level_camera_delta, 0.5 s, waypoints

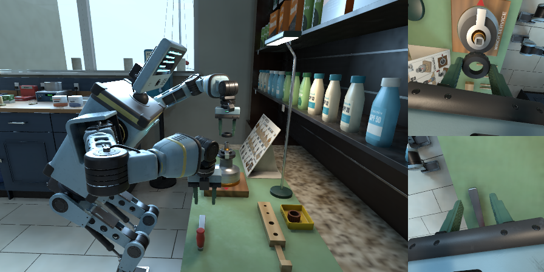R 6 456 755, 1 99 15, 100 -1 -4, 50. L 110 299 1087, 0 100 -1, -99 0 15, 49. Base. Camera 559, 0 28 96, 100 -1 0

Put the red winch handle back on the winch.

R490545475505501500500 L495510460500492500491 B500500500
